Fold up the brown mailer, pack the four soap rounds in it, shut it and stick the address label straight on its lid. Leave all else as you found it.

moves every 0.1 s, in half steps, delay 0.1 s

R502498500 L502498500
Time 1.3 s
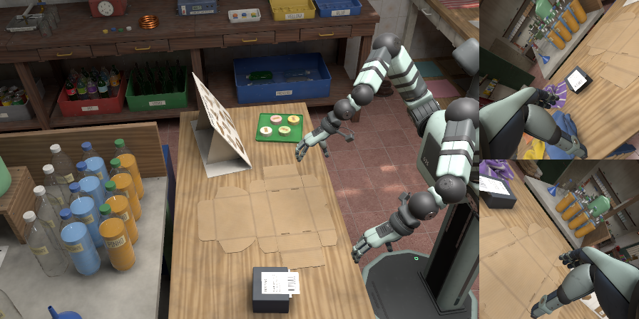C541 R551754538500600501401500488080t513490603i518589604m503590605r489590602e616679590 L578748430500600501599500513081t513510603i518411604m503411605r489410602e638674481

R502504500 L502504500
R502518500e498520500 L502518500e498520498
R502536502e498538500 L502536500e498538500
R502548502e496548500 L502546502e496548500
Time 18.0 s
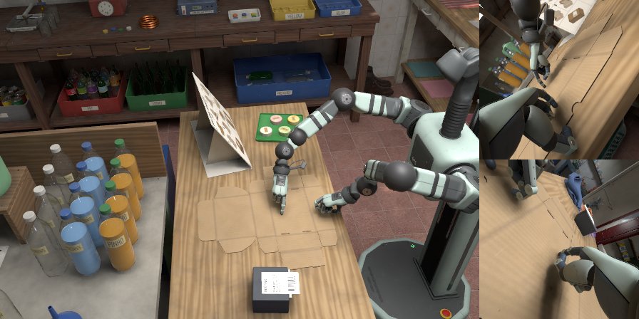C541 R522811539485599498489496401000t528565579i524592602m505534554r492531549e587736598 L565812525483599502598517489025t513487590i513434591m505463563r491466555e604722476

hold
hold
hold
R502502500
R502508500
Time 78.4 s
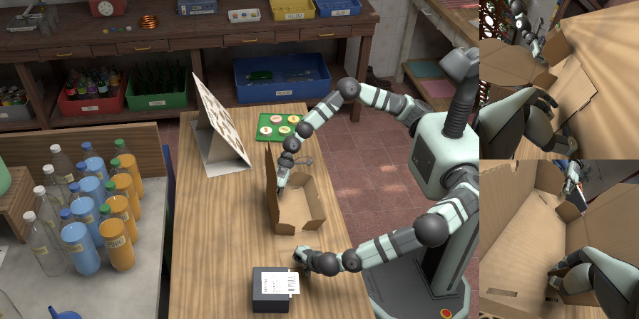C541 R523811550486599505461499408000t514533603i518543604m503542603r490542601e590728603 L537811466475596510531517407026t513487590i513434592m505463563r491467556e616739440

L496502502
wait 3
L498504502
L498506502
L496508502
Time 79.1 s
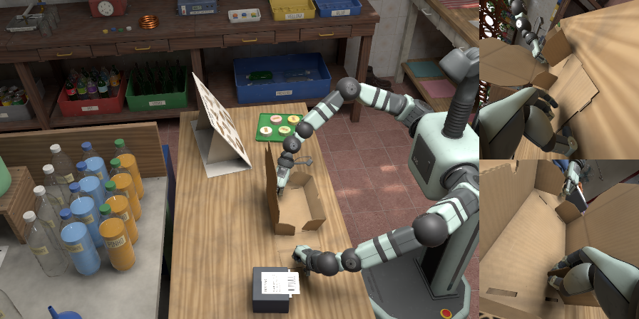C541 R523811550486599505461499408000t514533603i518543604m503542603r490542601e590728603 L536812466475596510531517407026t513487590i513434592m505463563r491467556e616739441

L496508502
hold
L498504502
L498506502
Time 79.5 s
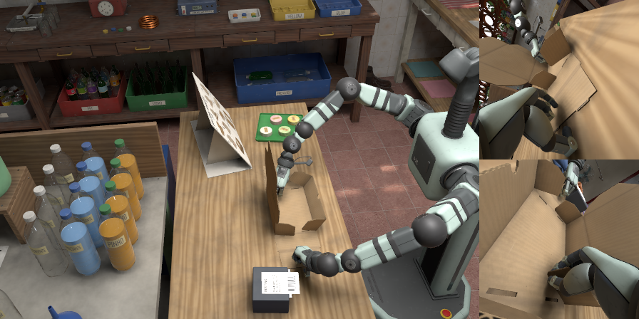C541 R523811550486599505461499408000t514533603i518543604m503542603r490542601e590728603 L536813467475596510531517407026t513487590i513434592m505463563r491467556e616739441

L496506500
hold
Lt501500500
Lt502500500
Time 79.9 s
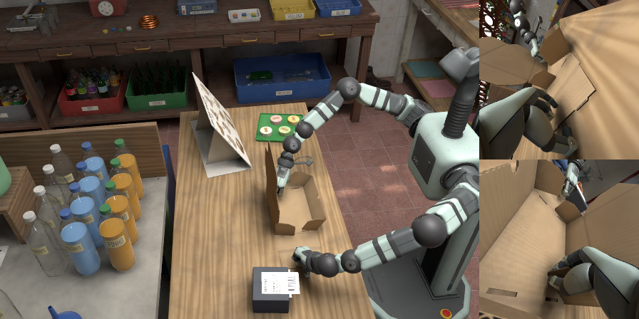C541 R523811550486599505461499408000t514533603i518543604m503542603r490542601e590728603 L536813466475596509531517407026t514487590i513434592m505463563r491467556e616740441

hold
L498504502
L498506502
hold
hold
Lt500501501
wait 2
L497506508t499500501
L497506514500498500500
L497506516
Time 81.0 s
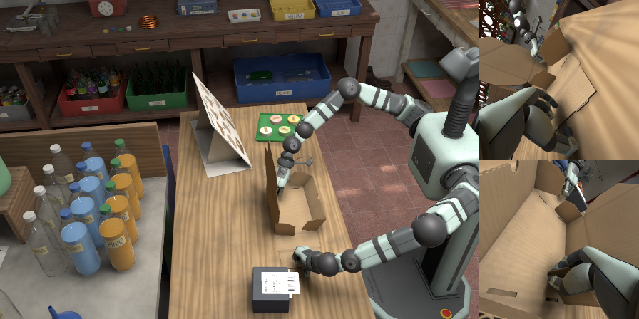C541 R523811550486599505461499408000t514533603i518543604m503542603r490542601e590728603 L536813467475596509532517407026t513487591i513434592m505463563r491467556e616739441

L497506512
L497506508
L497506508
L497506508t501500500
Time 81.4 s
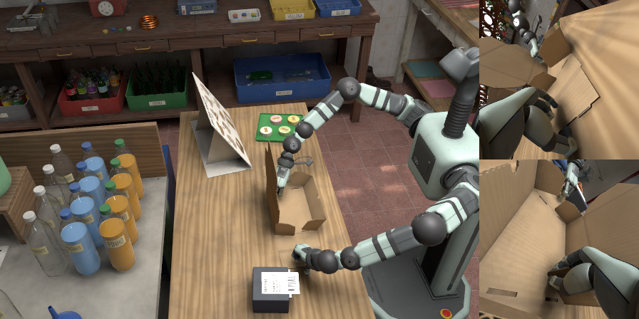C541 R523811550486599505461499408000t514533603i518543604m503542603r490542601e590728603 L536813469475596509532517407026t512487591i513434592m505463563r491467556e615739441

L497506508
L497506508
L497506510
hold
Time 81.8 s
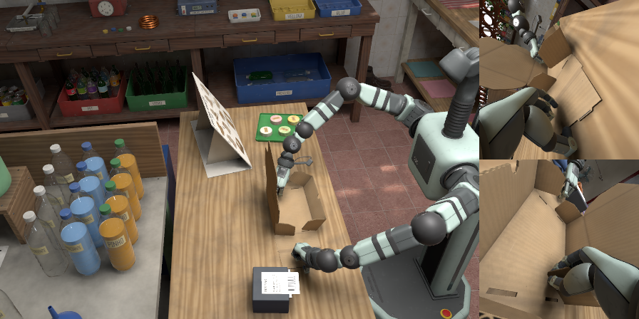C541 R523811550486599505461499408000t514533603i518543604m503542603r490542601e590728603 L536813470475596509532517407026t513487591i513434592m505463563r491467556e615738442

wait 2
L497506508t502499500
L497506510
L497506512
L497506512t502498499
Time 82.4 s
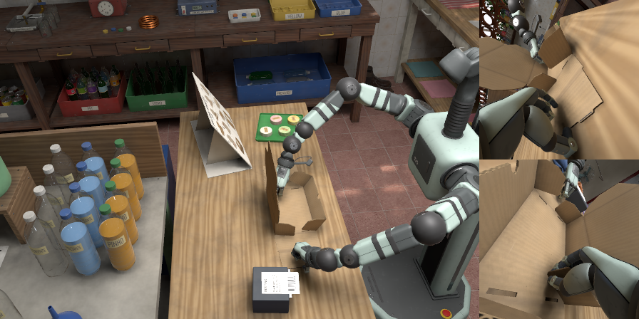C541 R523811550486599505461499408000t514533603i518543604m503542603r490542601e590728603 L536813471475596509532517407027t512488591i513434592m505463563r491467556e615738442

hold
Lt503497499
Lt504497499
Lt505497499
hold
L499504512502502498500t505497499
L499500514
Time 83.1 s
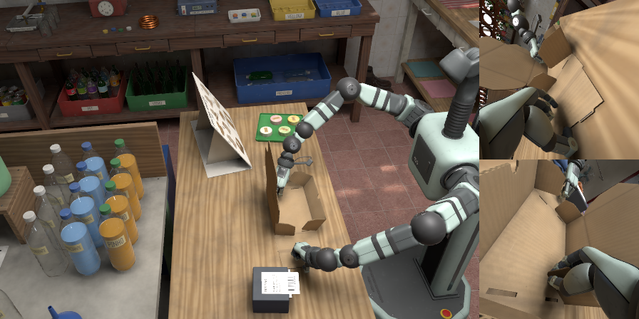C541 R523811550486599505461499408000t514533603i518543604m503542603r490541601e590728603 L536813471475596509532517407027t513488591i513434592m505463563r491467556e615738442

L499496516502502498500t505496499
R503542508 L499490516502502500500t504496498
L499484516
L498480518t503495497
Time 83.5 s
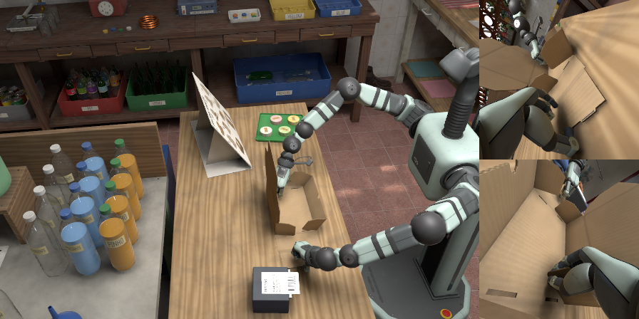C541 R523811550486599505461499408000t514533603i518543604m503542603r490541601e590728603 L536812471475596510531517407028t515489592i513434592m505463563r491467556e615738442

L498478520t504494497
L498478524
L498480526t504494497
L498482526t504494496
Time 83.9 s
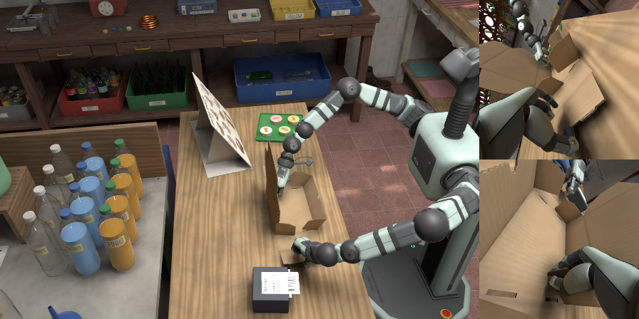C541 R523811550486599505460499408000t514533603i518543604m503542603r490541601e590728603 L536807472475596509531517407027t515489591i513434592m505463563r491467556e616735442

L497486528
L497488530
L497496528
hold
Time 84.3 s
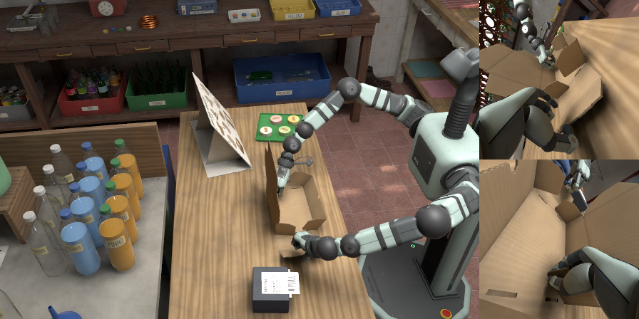C541 R523811550486599505460499408000t513533603i518543604m503542603r490541601e590728603 L536802474474596509531517407024t516485589i513434592m505463563r491467556e617732443

L498510518
hold
Lt503500499
hold
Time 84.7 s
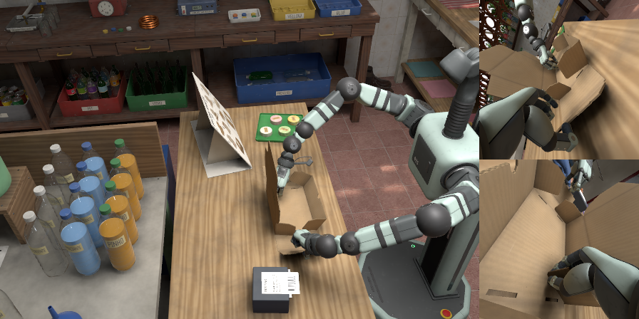C541 R523811550485599505460499408000t513533603i518543604m503542603r490541601e590728603 L536801474474596509531517407022t516484589i513434592m505463563r491467556e617731443

Lt503501500
L498502524510502501500t503501500
L498480538524502504500t503501500
L497462552532500505500t503501500
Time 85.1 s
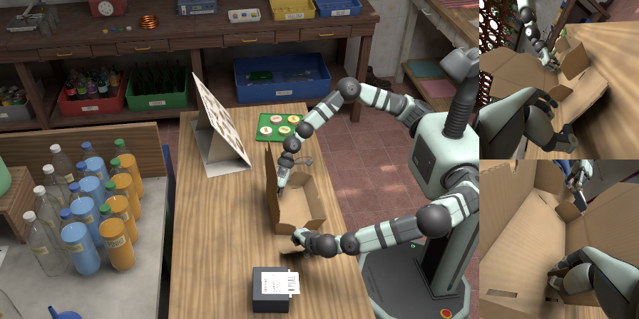C541 R523811550486599505460499408000t514533603i518543604m503542603r490541601e590728603 L536799476474595514530522407024t516485589i513434592m505463563r491467556e617732443

L496452560533498507500
L494446562531498509500t498501501
L494448568529500509500t496501501
L493458576521500508500t496501501
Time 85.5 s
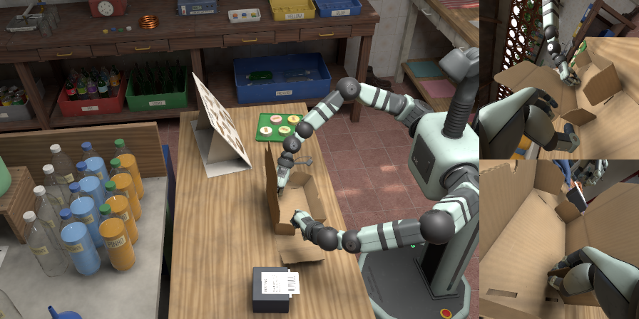C541 R523811550486599505461499408000t514533603i518543604m503542603r490542601e590728603 L535789490468588535528544415025t517486590i513434592m505463563r491467556e619734439

L493472580516500505500
L493486578t498500500
L491498575504500500500t499500500
L493504556
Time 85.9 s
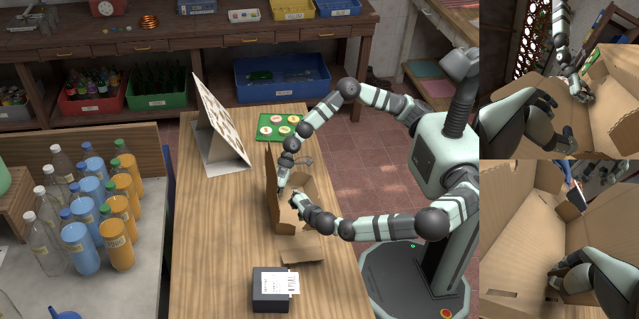C541 R523811550486599505461499408000t514533603i518543604m503542603r490541601e590728603 L534783506465583543527553419026t514487590i513434592m505463563r491467556e617734442

L495504528
L497502506
hold
hold
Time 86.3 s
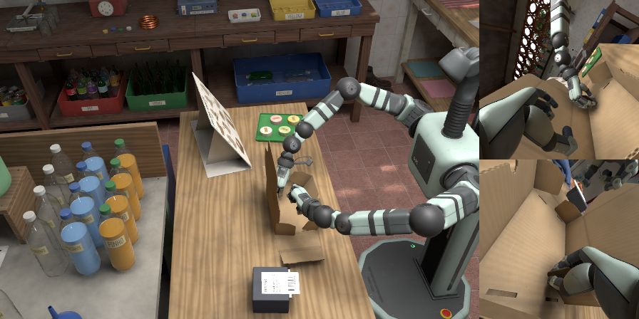C541 R523811550486599505461499408000t514533603i518543604m503542603r490541601e590728603 L534783511465583543527553420026t513487590i513434592m505463563r491467556e614734445

hold
L498500456490500497500
L500498410482498494500e530482477
L502500390478498494500e530484475
L502506392478498494500
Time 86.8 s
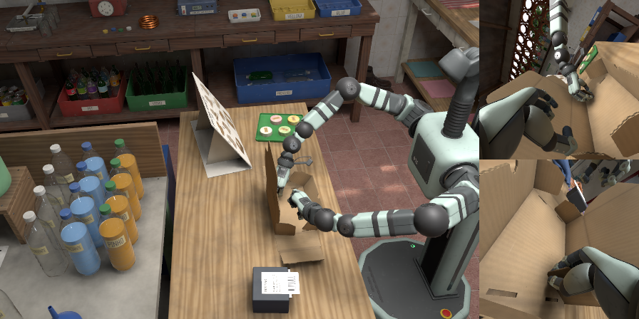C541 R523811550486599505461499408000t514533603i518543604m503542603r490541601e590728603 L534782502466586538528548417026t513487590i513434592m505463563r491467556e617732442

L502516398478500494500
L501530404480500494500
L503544408481500492500
L502556418482500494500
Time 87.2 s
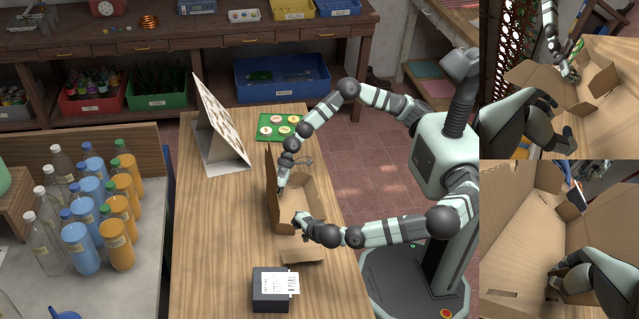C541 R523811550486599505461499408000t514533603i518543604m503542603r490541601e590728603 L536786479470592524530533411026t513487590i513434592m505463563r491467556e622730439

L501574442484500495500
L499588468486500495500
L496588498488500495500
L496576522490500497500
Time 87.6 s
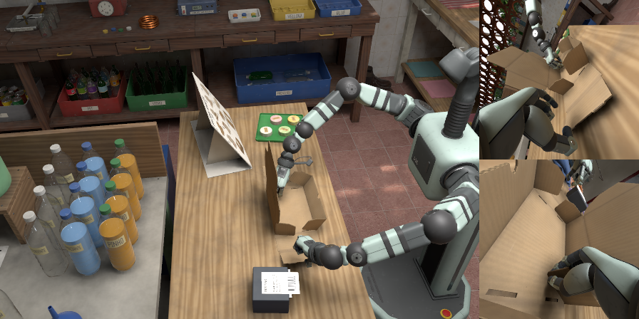C541 R523811550486599505461499408000t514533603i518543604m503542603r490541601e590728603 L537801465474596514531522408026t513487590i513434592m505463563r491467556e619734439

L496546544
L495516556500500500500
L493484550508500503500
L494462538514500503500
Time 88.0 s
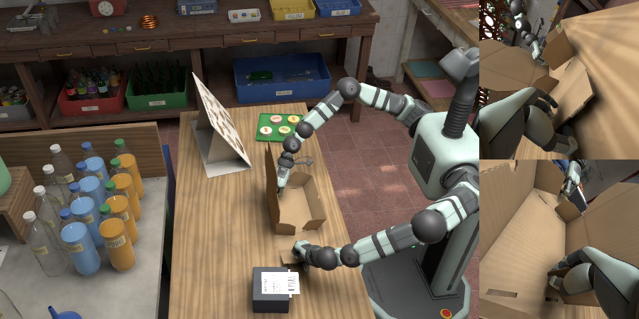C541 R523811550486599505461499408000t514533603i518543604m503542603r490541601e590728603 L536811473475596510531518407026t513487590i513434592m505463563r491467556e615737443

L495444532518500506500
L495434536522500506500e522494482
L494434546523500508500
L493442552522500506500
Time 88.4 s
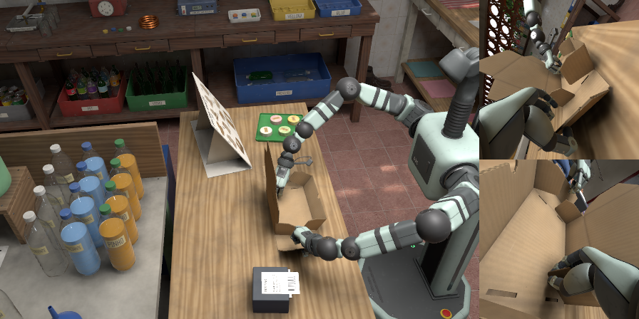C541 R523811550486599505461499408000t514533603i518543604m503542603r490541601e590728603 L536800481471593522531531410026t513487591i513434592m505463563r491467556e618735440

L492448562520500506500
L491454570518500506500
L493468574514500505500t500499499
L493480574512500503500
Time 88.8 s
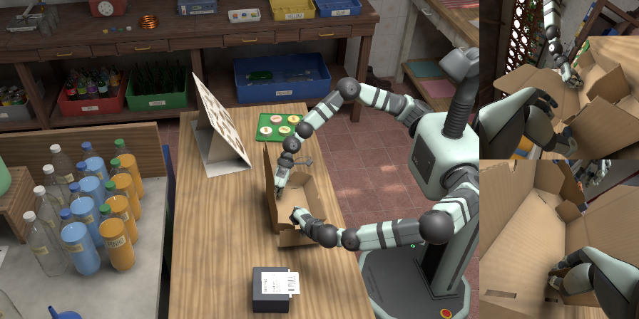C541 R523811550486599505461499408000t514533603i518543604m503542603r490541601e590728603 L534788493466587535529545416026t513487591i513434592m505463563r491467556e619734440

L492492568508500501500
L493500558506500501500
L494502538
hold
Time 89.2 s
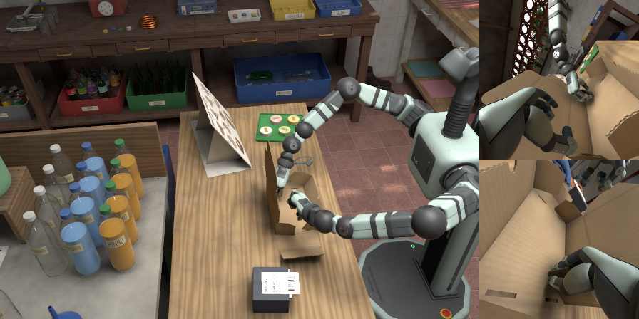C541 R523811550486599505461499408000t513533603i518543604m503542604r490541601e590728603 L533785508465584541528551419026t513487590i513434592m505463563r491467556e615734444

hold
hold
hold
L502496458490500497500
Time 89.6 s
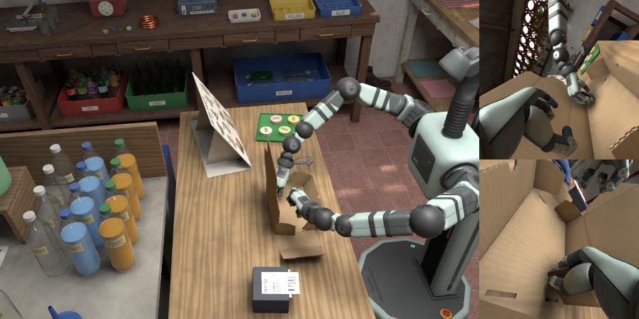C541 R523811550486599505461499408000t513533603i518543604m503542604r490541601e590728603 L533785509465584541528552419026t513487590i513434592m505463563r491467556e614734444

L504490414482500494500
L506490394480498494500
L506502396480498494500
L505516400480500494500
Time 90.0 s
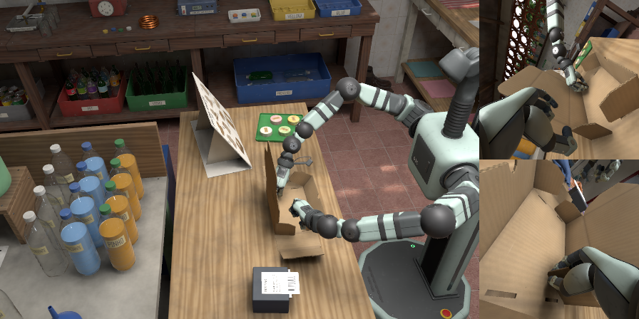C541 R523811550486599505460499408000t513533603i518543604m503542604r490541601e590728603 L535783492467589531530541414026t513487590i513434592m505463563r491467556e619730441

L503528404481500492500e511506487
L502544412481500492500
L503558424482500494500
L501574448484500495500
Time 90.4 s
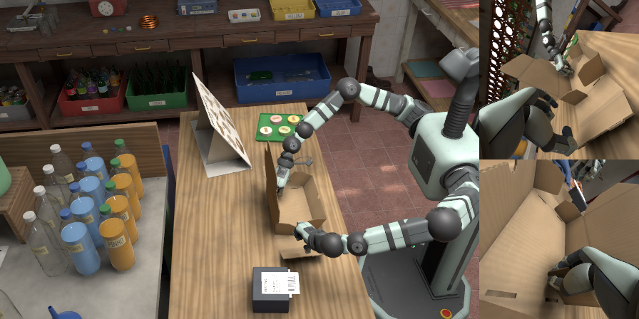C541 R523811550486599505460499408000t513533603i518543604m503542604r490541601e590728603 L536791471471594519531528409026t513487590i513434592m505463563r491467556e622731438

L498586474486500495500
L496584502488500497500
L496572524492500497500
L496544544
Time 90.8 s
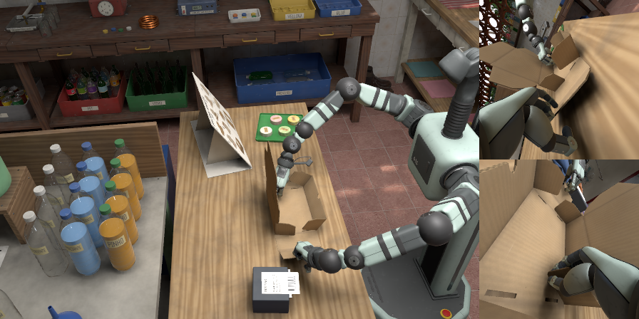C541 R523811550486599505460499408000t513533603i518543604m503542604r490541601e590728603 L537807466474596510532519407026t513487590i513434592m505463563r491467556e618736440

L495512554500500500500
L493482550508500503500
L494460538514500505500
L495444532518500506500
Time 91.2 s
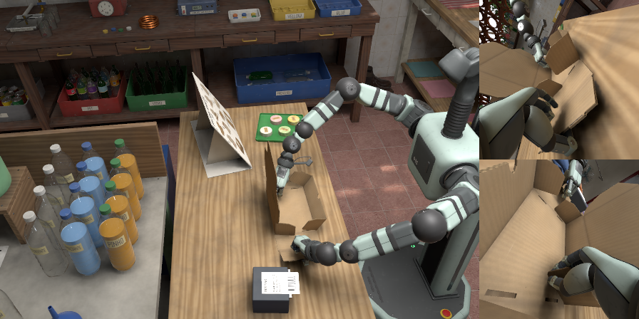C541 R523811550486599505461499408000t513533603i518543604m503542604r490541601e590728603 L536808476473596513532521408026t513487590i513434592m505463563r491467556e616736442

L495434536522500506500t501500500
L496436544524500506500t502500500
L495442552521500508500
L492448560519500508500t501500500
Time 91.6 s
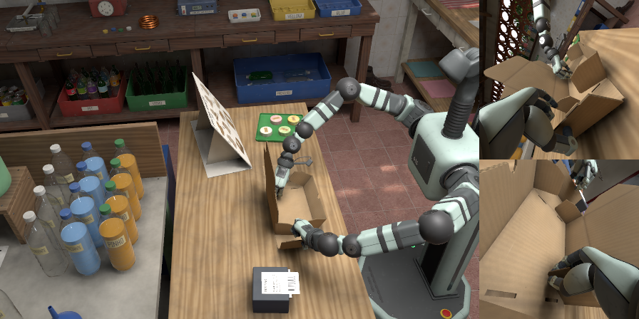C541 R523811550486599505461499408000t513533603i518543604m503542604r490541601e590728603 L535795485469591528530537412026t514487590i513434592m505463563r491467556e619735440

L494454568518500506500
L493468574516500503500
L491480573512500503500t498500500e485504513
L491492570e483506514
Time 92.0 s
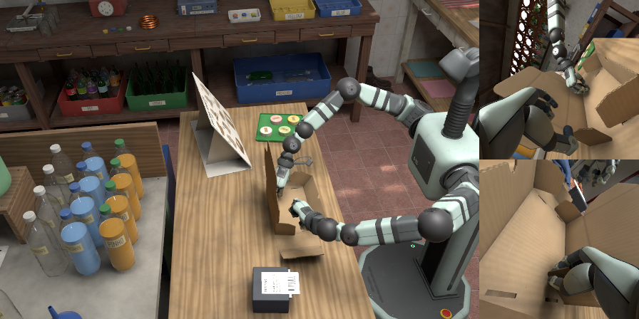C541 R523811550486599505461499408000t513533603i518543604m503542604r490541601e590728603 L534786499465585538528549417026t515487590i513434592m505463563r491467556e618734441

L492498560504500500500e482504516
L496504538504500500500e489500513
Le498500504
L498502502
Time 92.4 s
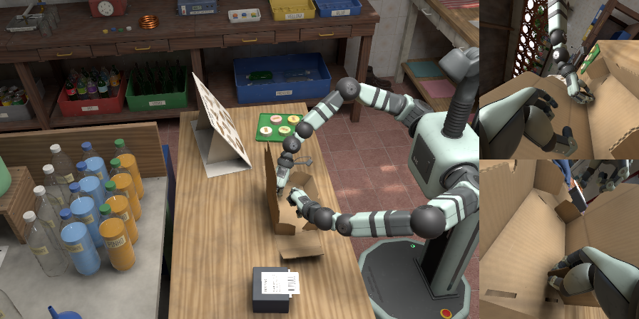C541 R523811550486599505461499408000t513533603i518543604m503542604r490541601e590728603 L533785509464584541528551419026t513487590i513434592m505463563r491467556e615734444

hold
L494504497496502500500
L486512481484506502500
L477520464471508505500
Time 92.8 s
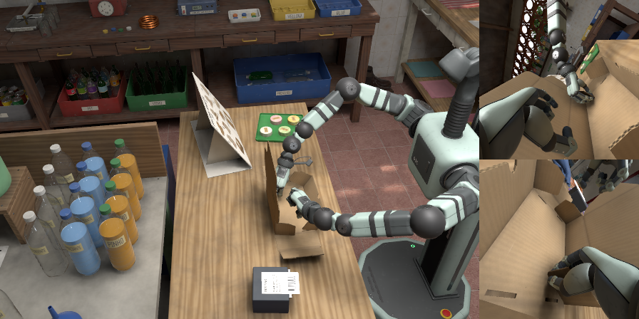C541 R523811550486599505461499408000t513533603i518543604m503542604r490541601e590728603 L533785508464585539527550418026t513487590i513434592m505463563r491467556e615734444

L475532464467510509500
L478542476469512509500
L485552493473514510500
L489554511477516512500
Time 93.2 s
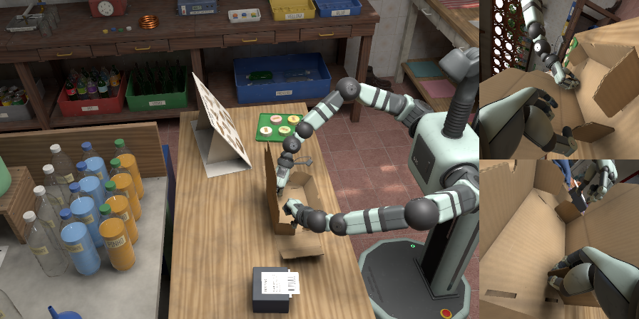C541 R523811550486599505461499408000t513533603i518543604m503542604r490541601e590728603 L528792501461589523517531407026t513487590i513434592m505463563r491467556e612732449

L493540531485518513500
L498520548491518513500
L495508554495520514500
L489504553497524514500t501500500
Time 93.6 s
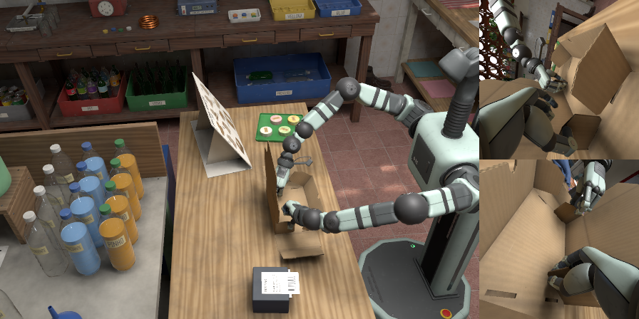C541 R523811550486599505461499408000t513533603i518543604m503542604r490541601e590728603 L527799508455587519502522402026t513487590i513434592m505463563r491467556e607733455

L482502544499524514500
L474502538501524516500
L469502529502518516500t500499500
L470504519503512512500
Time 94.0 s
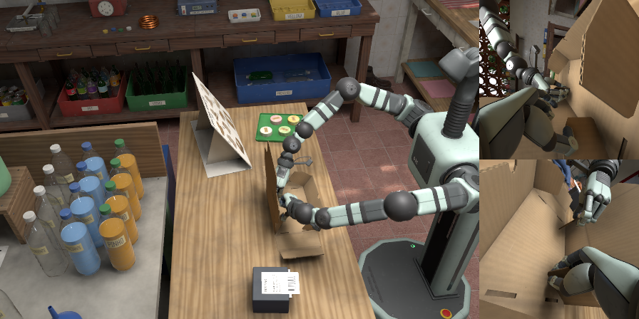C541 R523811550486599505461499408000t513533603i518543604m503542604r490541601e590728603 L523799517449582527482520404026t514488590i513434592m505463563r491467556e602738462

L481502510501506506500
L494502501
L513502491499492494500t499499500
L526502478497484486500
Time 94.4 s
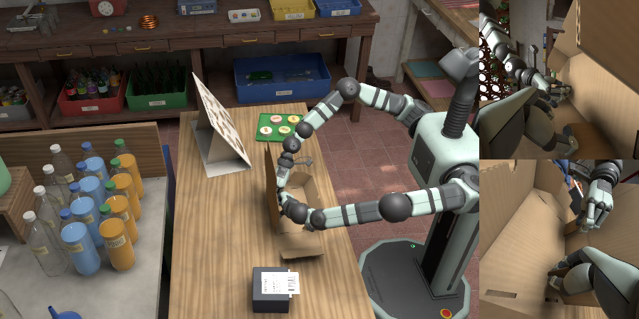C541 R523811550486599505461499408000t513533603i518543604m503542604r490541601e590728603 L521799519447580529478520405026t514487590i513434592m505463563r491467556e600742465

L530500463500478480500t498500500
L525500452502476480500
L511498445504476480500t499500500e524490460
L501496446508478481500
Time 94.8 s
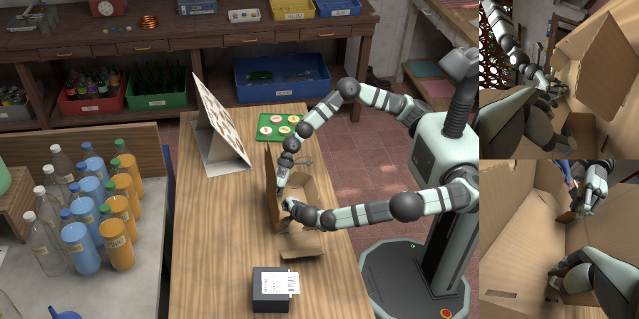C541 R523811550486599505461499408000t513533603i518543604m503542604r490541601e590728603 L527799510454586521497522403025t513487590i513434592m505463563r491467556e605735458

L500474452516480481500t501501500
L504452456522480482500
L515450443522482484500
L523462428519484486500
